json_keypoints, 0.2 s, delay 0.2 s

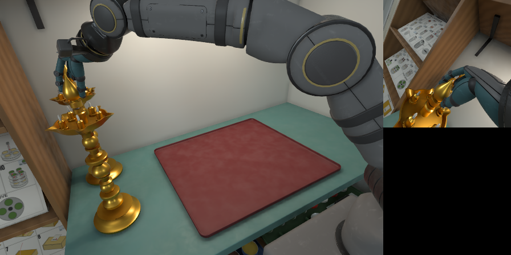R 503 455 1262, 21 35 -91, 85 39 35, 12, tips -1 21 105, 27 53 105, 6 37 58. Base. Camera -20 394 1378, 82 -33 -47, -42 -90 -10
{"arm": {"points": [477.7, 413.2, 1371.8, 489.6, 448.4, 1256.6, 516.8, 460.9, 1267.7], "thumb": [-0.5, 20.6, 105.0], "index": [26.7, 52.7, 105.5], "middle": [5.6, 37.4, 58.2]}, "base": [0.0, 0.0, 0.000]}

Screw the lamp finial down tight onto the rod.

{"arm": {"points": [477.0, 413.5, 1371.9, 493.1, 450.7, 1258.4, 512.3, 459.6, 1266.3], "thumb": [14.5, 30.7, 101.6], "index": [16.3, 43.8, 101.5], "middle": [5.6, 37.5, 57.8]}, "base": [0.0, -0.1, 0.000]}
